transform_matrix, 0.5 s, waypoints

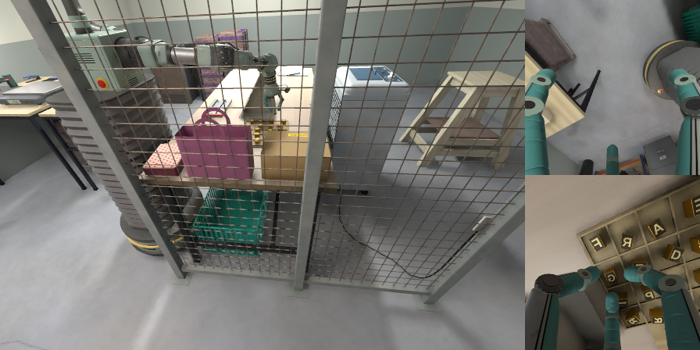R 247 -756 96, 5 -11 -99, -65 75 -12, 35, tips 0 -26 147, 22 12 146, -22 13 146. L 467 413 270, 0 0 -100, 0 -100 0, 142, tips 0 82 147, 71 -41 147, -71 -41 147. Base. Camera -905 -906 579, 76 16 -63, 17 -98 -5
right matrix: -0.762 -0.646 0.045 0.247 -0.647 0.754 -0.115 -0.756 0.040 -0.117 -0.992 0.096; gripper: 0.035; thumb: 0.000 -0.026 0.147; index: 0.022 0.012 0.146; middle: -0.022 0.013 0.146
left matrix: 1.000 -0.003 -0.004 0.467 -0.003 -1.000 0.002 0.413 -0.004 -0.002 -1.000 0.270; gripper: 0.142; thumb: 0.000 0.082 0.147; index: 0.071 -0.041 0.147; middle: -0.071 -0.041 0.147
base: 0.000 0.000 0.000

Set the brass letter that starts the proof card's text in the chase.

right matrix: -0.975 0.219 0.046 0.267 0.212 0.969 -0.125 -0.799 -0.072 -0.112 -0.991 0.070; gripper: 0.037; index: 0.023 0.013 0.146; middle: -0.022 0.013 0.147
left matrix: 1.000 -0.002 -0.003 0.468 -0.002 -1.000 0.001 0.413 -0.003 -0.001 -1.000 0.270
